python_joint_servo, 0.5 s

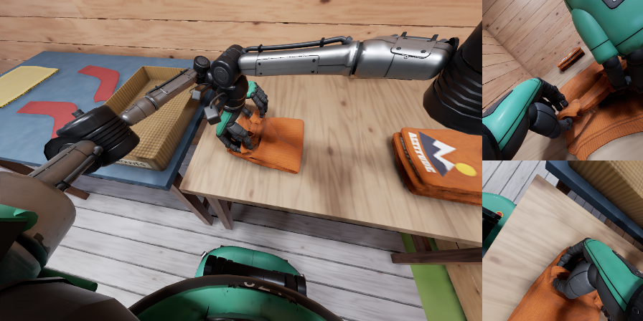R joints 109 2 -105 80 100 -75 -8, 445 79 844, -6 -57 -82, 9 82 -57, 20, tips 14 29 125, 21 64 125, 4 64 125, -13 63 121, -28 64 110. L joints 75 28 -62 52 130 -77 -88, 594 63 839, -5 -49 -87, 11 86 -49, 22, tips 15 -27 125, 21 -65 125, 4 -64 125, -13 -64 122, -27 -65 109. Torso joints 188. Base. Head 11 46. Camera 160 16 1219, 53 14 -84, 20 -98 -4
right.servo_j([1.899, 0.033, -1.825, 1.400, 1.751, -1.313, -0.135])
right.gripper.move(0.020)
right.move_thumb(0.014, 0.029, 0.125)
right.move_index(0.021, 0.064, 0.125)
right.move_middle(0.004, 0.064, 0.125)
right.move_ring(-0.013, 0.063, 0.121)
right.move_little(-0.028, 0.064, 0.110)
left.servo_j([1.302, 0.481, -1.089, 0.913, 2.263, -1.337, -1.543])
left.gripper.move(0.022)
left.move_thumb(0.015, -0.027, 0.125)
left.move_index(0.021, -0.065, 0.125)
left.move_middle(0.004, -0.064, 0.125)
left.move_ring(-0.013, -0.064, 0.122)
left.move_little(-0.027, -0.065, 0.109)
torso.move(0.188)
base.move(0.000, 0.000, 0.000)
head.move(0.200, 0.801)

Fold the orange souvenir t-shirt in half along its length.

right.servo_j([1.922, 0.042, -1.842, 1.415, 1.773, -1.301, -0.136])
right.gripper.move(0.036)
right.move_thumb(0.015, 0.021, 0.125)
right.move_index(0.021, 0.072, 0.126)
right.move_middle(0.004, 0.072, 0.126)
right.move_ring(-0.013, 0.072, 0.121)
right.move_little(-0.028, 0.074, 0.110)
left.servo_j([1.303, 0.481, -1.089, 0.927, 2.261, -1.328, -1.531])
left.gripper.move(0.035)
left.move_thumb(0.015, -0.022, 0.125)
left.move_index(0.021, -0.072, 0.125)
left.move_middle(0.004, -0.071, 0.125)
left.move_ring(-0.013, -0.072, 0.122)
left.move_little(-0.027, -0.074, 0.109)
